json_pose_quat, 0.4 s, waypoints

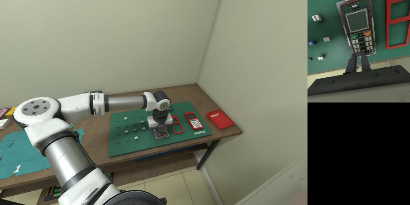R 564 -202 44, -1 0 -100, -18 -98 0, 14. Base. Camera 248 -33 568, 69 -30 -66, -40 -92 0
{"arm": {"position": [0.564, -0.202, 0.044], "rotation": [0.001, 0.996, -0.089, -0.003], "gripper": 0.014}, "base": [0.000, 0.000, 0.000]}

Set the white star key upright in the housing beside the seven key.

{"arm": {"rotation": [-0.003, 0.996, -0.092, -0.003], "gripper": 0.029}}
